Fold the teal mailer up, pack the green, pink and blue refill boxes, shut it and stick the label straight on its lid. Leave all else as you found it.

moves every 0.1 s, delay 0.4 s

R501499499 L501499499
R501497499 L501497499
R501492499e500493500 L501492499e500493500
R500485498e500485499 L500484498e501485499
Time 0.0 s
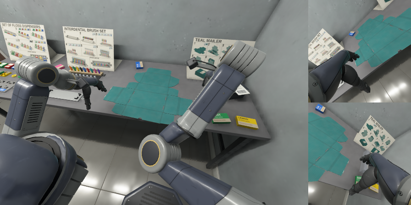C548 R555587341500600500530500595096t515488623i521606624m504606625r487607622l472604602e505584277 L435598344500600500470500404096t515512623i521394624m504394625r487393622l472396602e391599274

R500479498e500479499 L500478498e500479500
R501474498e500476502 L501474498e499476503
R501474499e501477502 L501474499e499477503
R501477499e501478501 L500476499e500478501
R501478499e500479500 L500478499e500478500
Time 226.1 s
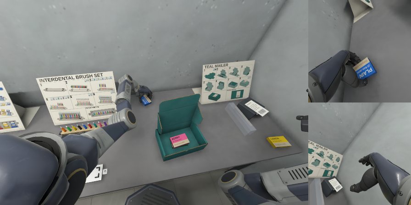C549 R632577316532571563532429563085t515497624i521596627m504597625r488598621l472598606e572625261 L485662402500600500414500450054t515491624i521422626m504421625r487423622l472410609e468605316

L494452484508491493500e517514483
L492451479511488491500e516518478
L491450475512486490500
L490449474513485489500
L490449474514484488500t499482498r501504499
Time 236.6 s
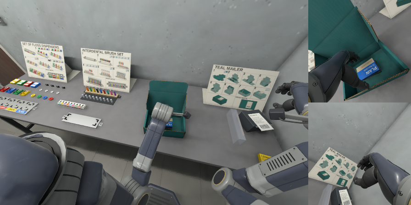C548 R610577324527577558530436571035t515522624i521572625m504572625r488572621l472574609e565626263 L514639342500600500489500401086t515504625i521403626m504403625r487403622l472402606e482631258

R447499521494495502500 L476448489498500490500e559465519
R447499521494495502500 L472461513497500484500e567450530
R446499520494496502500 L469476536496500478500e561436548
R445499521494496502500 L469489551497500476500e544429562
R445499521494495502500 L472497556498500476500e516441568
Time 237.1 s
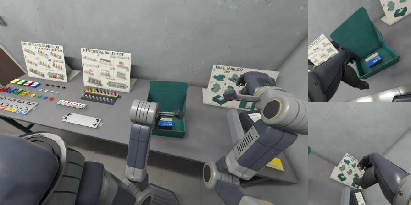C548 R577578337518585549525447581035t515522624i521572625m504572625r488572621l472574609e555621272 L501613326510599499489501401086t515504625i521403626m504403625r487403622l472402606e495624261

R446499520494495502500 L475503557498500477500e491461565
R446499520494495502500 L477509557498500479500e477476557
R446499520495495502500 L484519555499499483500e475488541
R447499520495495502500 L492530552499499487500e478498527
R449501520494495502500 L499538547500499492500e480505518
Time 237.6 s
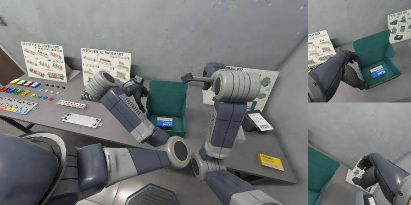C548 R550578348512590541520457588035t515522624i521572625m504572625r488572621l472574609e546614278 L489603346546589494488499401086t515504625i521403626m504403625r487403622l472402606e513596286

R454506519495496502500 L505543543500499495500e480514510
R471518516497497501500 L510546538499499495500
R488529512 L514547532499499493500
R499522506 L525542519499500490500
R502507501 L535537504498501488500
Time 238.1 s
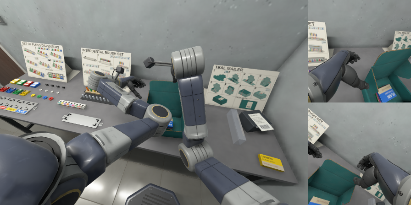C549 R521578359505595531513469594035t515522624i521572625m504572625r488572621l472574609e534604284 L483615375570571491487500401086t515504625i521403626m504403625r487403622l472402606e501590308

L539533494498502486500
L540529489498502486500e502510492
L535526487498501489500e504508492
L529522488498500492500
L516513492499500496500
